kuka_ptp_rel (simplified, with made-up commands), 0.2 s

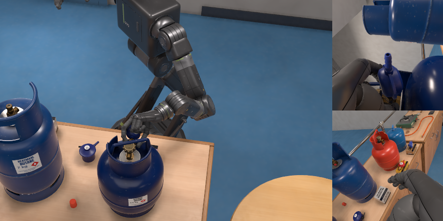R joints 115 31 -50 122 86 -104 141, 329 -24 504, 27 75 -60, 87 -46 -18, 96, tips 15 -12 123, 21 106 124, 4 106 125, -13 107 122, -28 104 102. L joints 0 46 46 115 65 -55 -56, 435 553 296, 75 46 -47, -66 57 -50, 38, tips 15 -20 125, 24 -73 125, 7 -73 125, -10 -41 62, -21 -39 58. Torso joints 384. Camera 948 1391 1621, -40 -51 -76, -80 59 3

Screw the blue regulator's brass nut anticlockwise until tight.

L: PTP_REL {A1 -0.48, A2 9.13, A3 -3.87, A4 -0.24, A5 -2.99, A6 -6.61, A7 1.67}
L: GRIP(37.5)
L: SET_ring({ring_x 0.0, ring_y -0.1, ring_z 1.2})
